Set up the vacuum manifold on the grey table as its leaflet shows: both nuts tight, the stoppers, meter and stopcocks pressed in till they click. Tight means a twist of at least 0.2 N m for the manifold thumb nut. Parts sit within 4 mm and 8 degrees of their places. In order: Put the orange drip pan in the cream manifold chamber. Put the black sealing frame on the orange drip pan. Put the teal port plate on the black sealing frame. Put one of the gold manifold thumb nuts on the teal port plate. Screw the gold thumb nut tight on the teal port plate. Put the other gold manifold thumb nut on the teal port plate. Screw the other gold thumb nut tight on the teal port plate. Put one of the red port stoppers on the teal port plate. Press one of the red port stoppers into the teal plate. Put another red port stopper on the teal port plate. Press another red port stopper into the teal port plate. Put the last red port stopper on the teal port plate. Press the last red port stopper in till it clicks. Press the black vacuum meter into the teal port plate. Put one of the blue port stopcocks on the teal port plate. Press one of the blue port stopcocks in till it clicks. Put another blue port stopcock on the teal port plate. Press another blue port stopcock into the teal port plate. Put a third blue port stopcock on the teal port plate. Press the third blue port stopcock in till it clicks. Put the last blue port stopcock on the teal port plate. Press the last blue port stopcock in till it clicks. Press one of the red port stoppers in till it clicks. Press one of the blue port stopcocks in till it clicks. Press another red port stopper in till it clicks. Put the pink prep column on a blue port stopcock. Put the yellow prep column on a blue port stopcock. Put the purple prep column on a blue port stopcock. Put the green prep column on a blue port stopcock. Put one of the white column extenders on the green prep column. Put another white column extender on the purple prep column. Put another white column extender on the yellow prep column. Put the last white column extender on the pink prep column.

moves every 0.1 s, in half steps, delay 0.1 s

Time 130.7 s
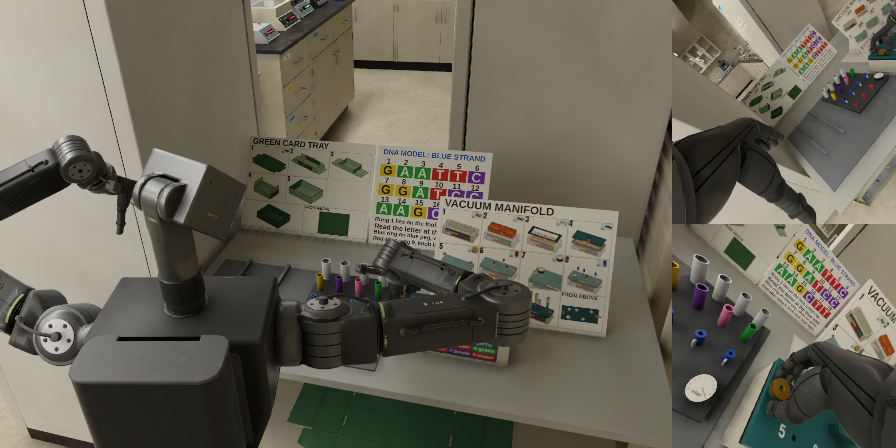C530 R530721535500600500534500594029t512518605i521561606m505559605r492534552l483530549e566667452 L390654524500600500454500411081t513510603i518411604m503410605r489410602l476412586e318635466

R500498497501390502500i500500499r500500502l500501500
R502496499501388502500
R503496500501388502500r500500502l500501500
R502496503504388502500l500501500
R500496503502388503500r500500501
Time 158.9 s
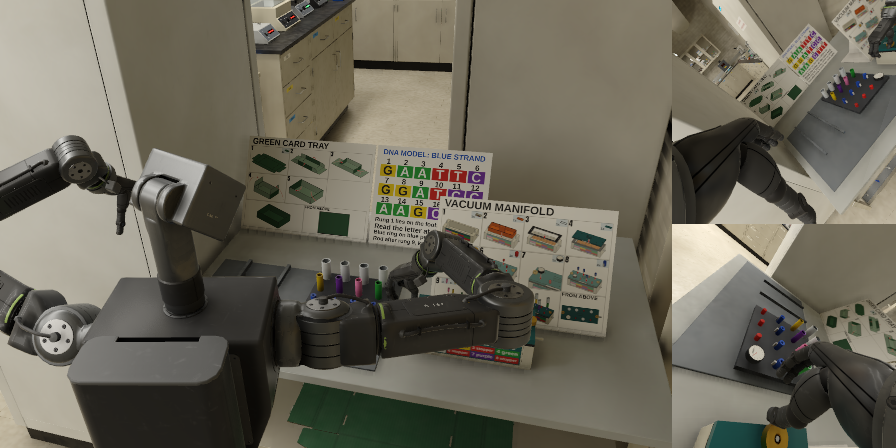C530 R531722535501600499421501562036t506514604i520562605m506562605r492534555l482533550e566666451 L390654524500600500454500411081t513510603i518411604m503410605r489410602l476412586e318634466

Rt492499498
R508498501t494499499
R542498494t496499499
R578498485t497499499
R578500485t495494500
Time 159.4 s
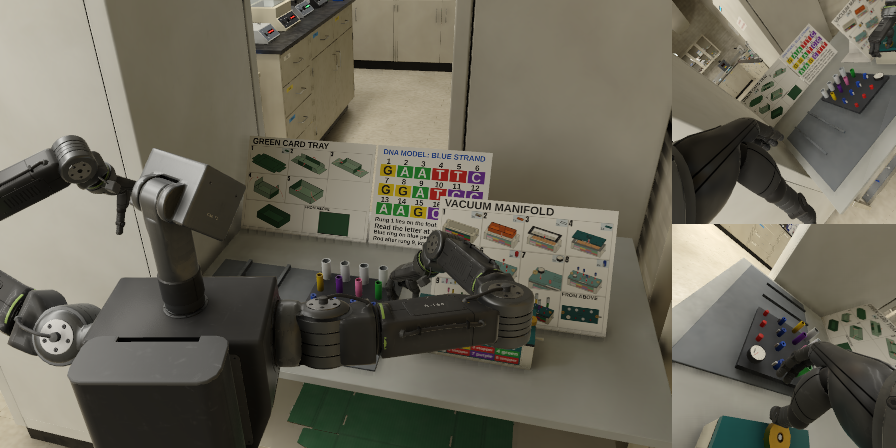C530 R532722534500600500420500560030t508519603i520562605m506562605r492534555l482533550e566666450 L390654523500600500454500411081t513510603i518411604m503410605r489410602l476412586e318634466

R553500488t493484502
R525502494500498500500t494480503
Rt496477503
Rt496474503
Rt499484504i500498500m500498500
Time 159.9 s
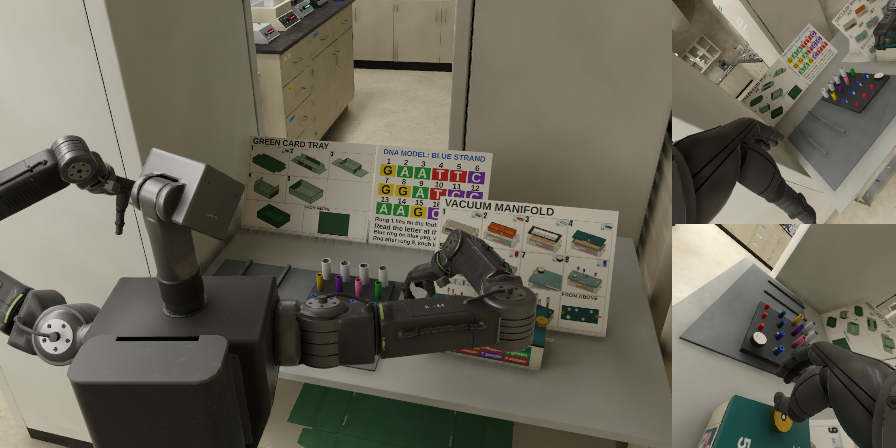C530 R541721533500600500420500560019t510530601i520562605m506562605r492534555l482533550e567665448 L389654524500600500454500411081t513510603i518411604m503410605r489410602l476412586e318634466

Rt501494503i500493500m500493500
Rt501497502i500490500m500490500
Rt500497502i500495500m500495500
Rt499494502i500498500m500498500
Rt499499501i499498499m500498499
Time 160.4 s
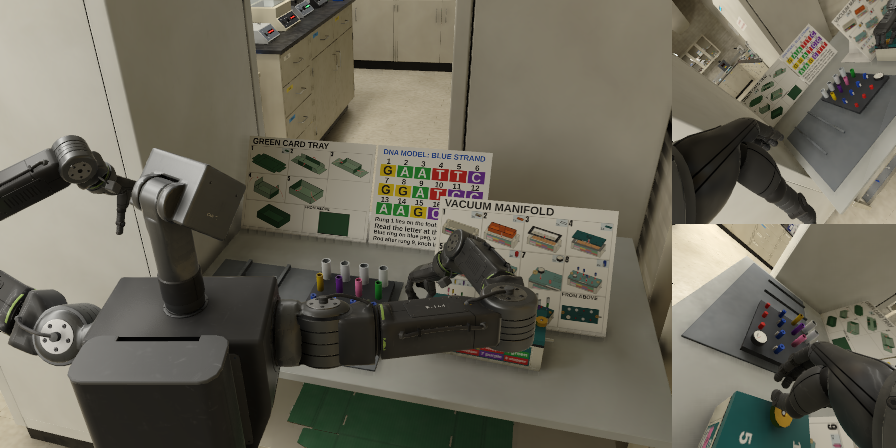C530 R542721532500600500420500560009t514532602i520554605m506554605r492534555l482533550e567665448 L390654523500600500454500411081t513510603i518411604m503410605r489410602l476412586e318634466

Rt500507498i499493498m499494498r500500498l500500498
Rt501514494i498490497m499490496l501500498
Rt501512495r500500497
R499498498t499489504i501504502m500504502r500500502l500500501
R499498498500504500500r500500502
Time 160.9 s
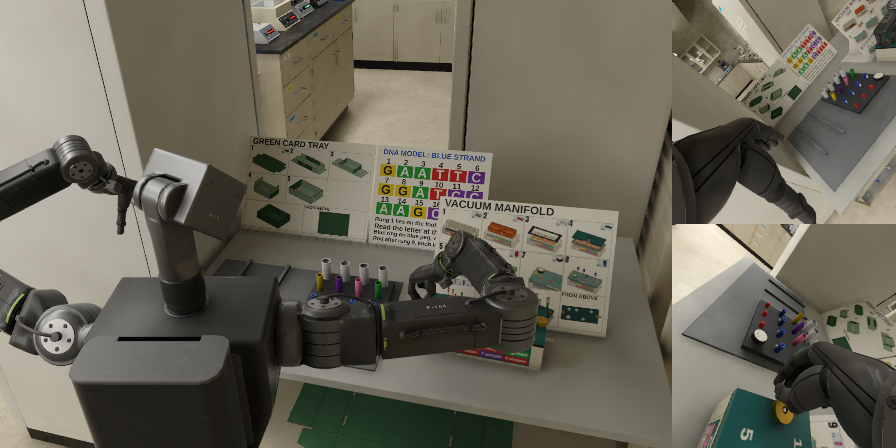C530 R543722532500600500420500560000t514540600i519547603m505546602r492534553l483533548e567665448 L390654524500600500454500411081t513510603i518411604m503410605r489410602l476412586e318634466

R499498498500528500500t499488504
R500498497500560500500t498491502l500500501
R502500496500582500500t498491501
R500498497503588500500t498492501
R499498498503562500500t498494501
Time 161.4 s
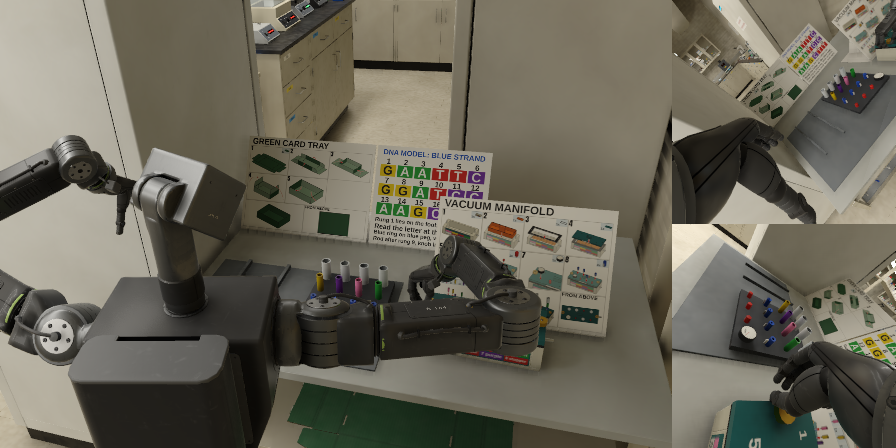C530 R543722532501600499441501580011t513528604i520552605m505552605r492534555l482533550e567664443 L390654523500600500454500411081t513510603i518411604m503410605r489410602l476412586e318634466

R497496500503532500500t499500500
R497498500501510502500t500502500
Rt501503500
hold
R498498497500504500500
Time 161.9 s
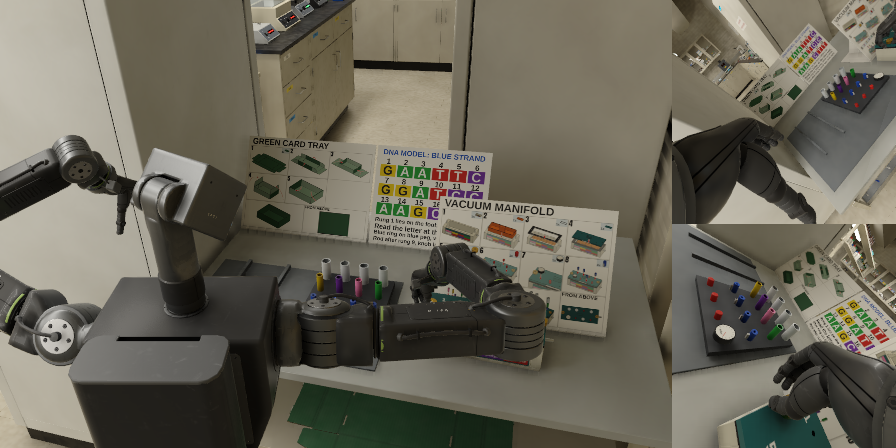C530 R542722532500600500465500594014t512525605i520552605m505552605r492534555l482533550e568663440 L390654524500600500454500411081t513510603i518411604m503410605r489410602l476412586e318634466

R499500496499538498500
R498500497497576500500
R499498498500578500500
R497496500503548500500
hold
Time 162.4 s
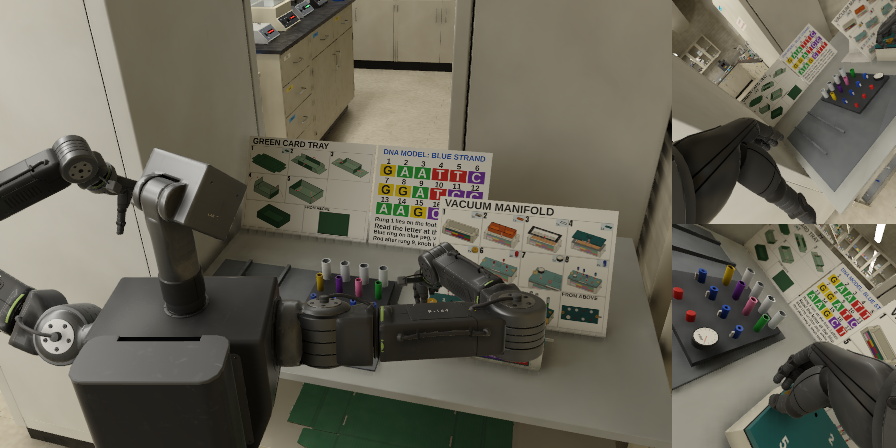C530 R542722532500600499492501600013t513527605i520552605m505552605r492534555l482533550e568663439 L390654523500600500454500411081t513510603i518411604m503410605r489410602l476412586e318634466

hold
hold
R499502498i500501500
Rt500494500i500507500m500506500
R499500498t500490500i500510500m500510500
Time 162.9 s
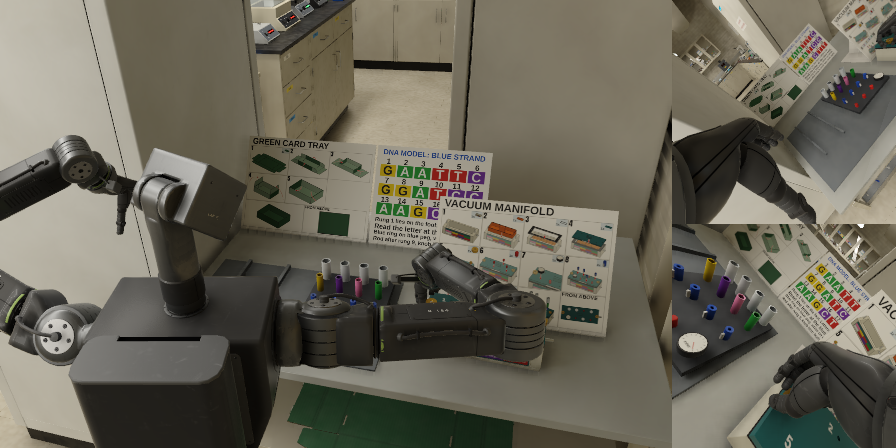C530 R542722532500600500506500600013t513526605i520552605m505552605r492534555l482533550e568663439 L390654523500600500454500411081t513510603i518411604m503410605r489410602l476412586e318634466

R499496498
hold
hold
hold
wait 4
R500498497500494500500
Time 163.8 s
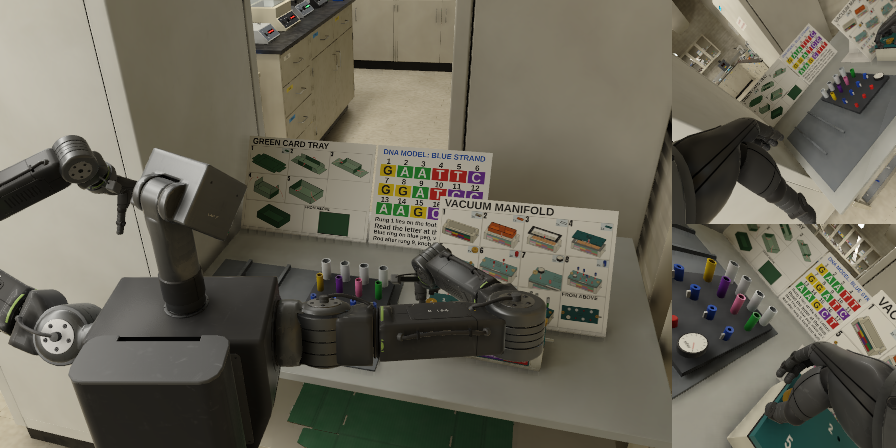C530 R542722532500600500506500600033t513517605i520562605m505562605r492534555l482533550e568663439 L390654523500600500454500411081t513510603i518411604m503410605r489410602l476412586e318634466

R500500497499458498500
R500500497499418498500
R502498499500390500500
R501496502502380503500
R500496503502374503500
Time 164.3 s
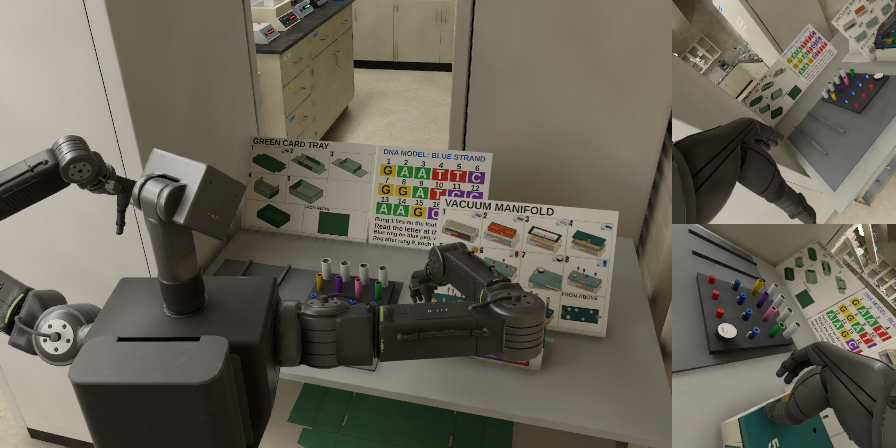C530 R543722532501600498458502591033t513517605i520562605m505562605r492534555l482533550e568663440 L390654523500600500454500411081t513510603i518411604m503410605r489410602l476412586e318634466

R497496502504370502500
R496496501504398502500
R497496500502442503500t498500499
Rt494501499
Rt492502499
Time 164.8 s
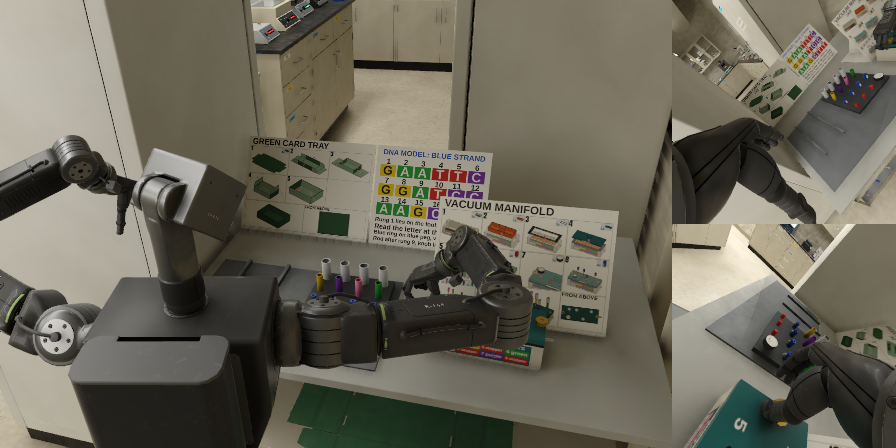C530 R542722532500600501408500539034t518515605i520562605m505562605r492534555l482533550e566667452 L390654523500600500454500411081t513510603i518411604m503410605r489410602l476412586e318634466

Rt491502499
Rt490502499
R514498505t489503499
R534498505t488503499
R536498506
R524498505t487503499
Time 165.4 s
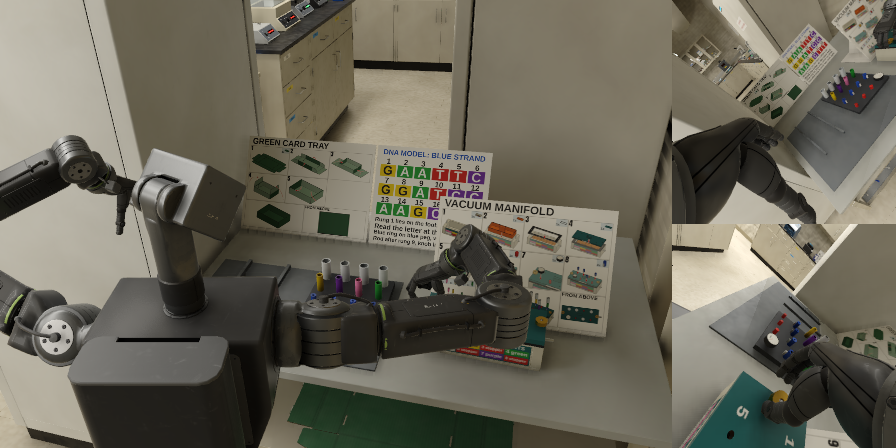C530 R546722532499600500408499538034t515516604i520562605m505562605r492534555l482533550e566668453 L390654523500600500454500411081t513510603i518411604m503410605r489410602l476412586e318634466

hold
Rt503500501
Rt507498501
Rt507498501
hold
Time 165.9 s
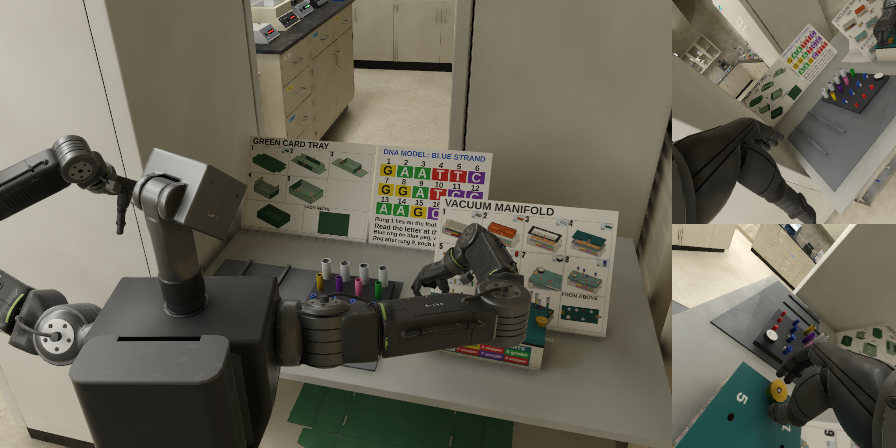C530 R548722533500600500407500538032t510517604i520562605m505562605r492534555l482533550e566668454 L390654523500600500454500411081t513510603i518411604m503410605r489410602l476412586e318634466

Rt502504500i500496500m500496500
Rt501505500i500495500m500491500
Rt500505500i500495500m500493500
Rt500502500i500494500m500495500
Rt500501500i500496500
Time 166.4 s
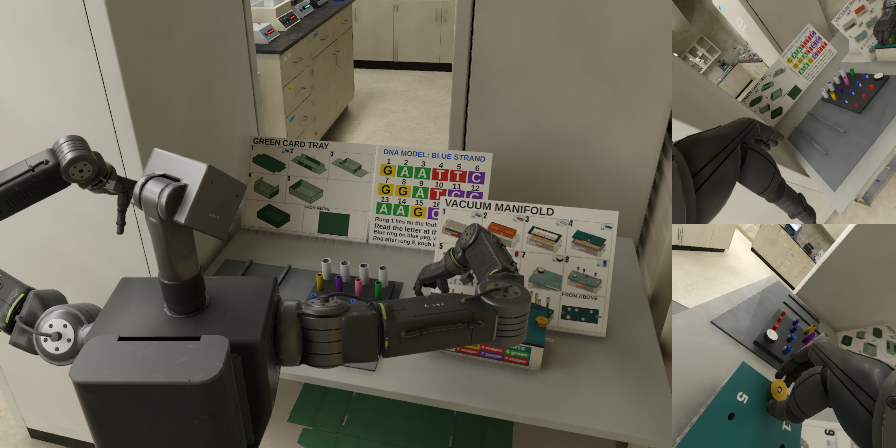C530 R548722533500600500407500538023t512520605i520557605m505555605r492534555l482533550e566668454 L390654523500600500454500411081t513510603i518411604m503410605r489410602l476412586e318634466

Rt501508498i499497499m500497499
Rt502516495i499495497m500494497r500500498l501500498
Rt501514496i499496498
R499498498t501515496i499495499r500500497
Rt501516496i499493499m500494498l501500498e501490502
R497498500500510500500i499493498r500500498
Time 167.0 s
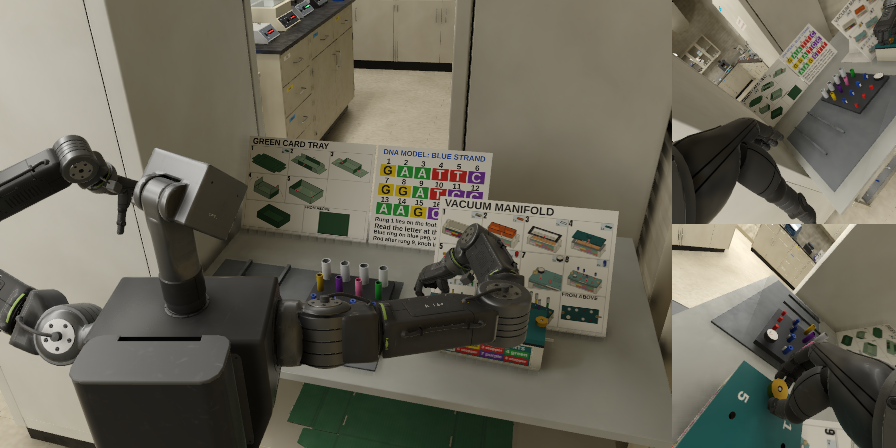C530 R548722533500600500407500538019t513522604i520554605m505553604r492534553l483533548e566668453 L390654523500600500454500411081t513510603i518411604m503410605r489410602l476412586e318634466

R499498498500538500500t501517495i499492497m500492497r500500498l500500498
R499498498499568498500r500500498l500500498
R499498498500586500500
R499498498501582502500t504516495i498492498r500500498l500500498
R496496498501554502500t506518495i498492498r500500498l500501498
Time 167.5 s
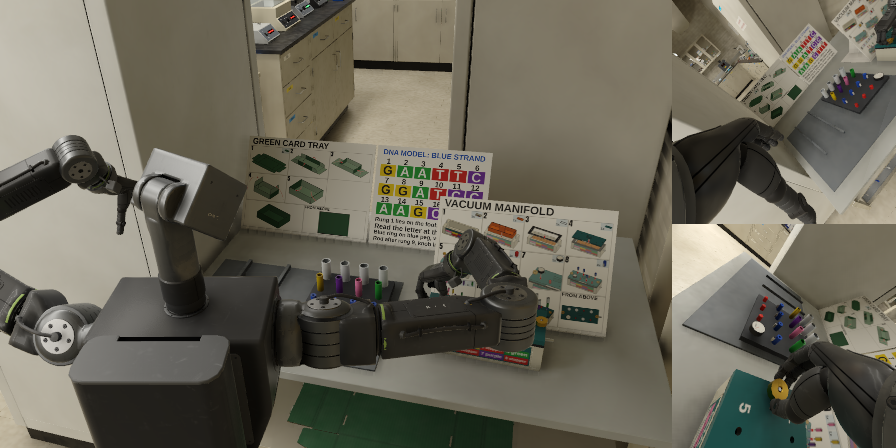C530 R548722533501600499425501567017t509523604i520554604m505552604r492533550l483533545e567665447 L390654523500600500454500411081t513510603i518411604m503410605r489410602l476412586e318634466

Rt508520494i498491498m500492497r500501498
Rt510523492i498490497m499490496
Rt511523492l500501499
Rr499501499
R498498497502506499500t512522492m500491496
